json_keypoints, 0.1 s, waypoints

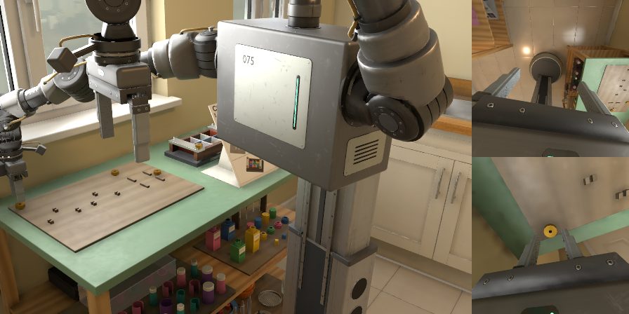R 481 -709 55, 0 1 -100, -6 100 1, 42. L 456 34 452, 0 0 -100, 0 -100 0, 110. Base. Camera 716 634 693, -58 -72 -38, -79 62 2
{"right": {"points": [481.5, -709.9, 174.5, 482.9, -740.4, 54.3, 479.2, -678.1, 54.7]}, "left": {"points": [456.3, 34.0, 572.2, 456.2, -31.0, 452.2, 456.2, 99.0, 452.3]}, "base": [0.0, 0.0, 0.000]}

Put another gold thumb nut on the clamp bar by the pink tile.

{"right": {"points": [480.9, -710.3, 174.3, 482.6, -741.4, 54.3, 478.4, -679.1, 54.4]}, "left": {"points": [456.6, 33.3, 573.1, 456.6, -31.7, 453.1, 456.6, 98.3, 453.2]}}
